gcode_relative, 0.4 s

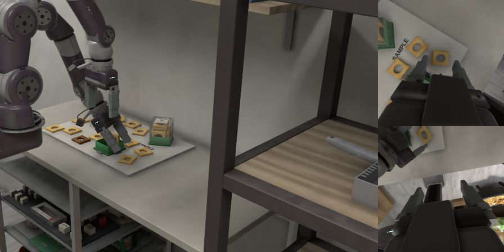R 334 -191 249, 0 0 -100, 0 -100 0, 94. L 463 -127 71, 25 -52 -82, -93 -36 -5, 63. Base. Camera -572 -1322 796, 70 61 -38, 67 -74 5

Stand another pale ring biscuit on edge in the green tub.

T2 G91 G1 X-0.6 Y-2.6 Z-10.1 A-1.4 B1.8 C1.9 S63.4
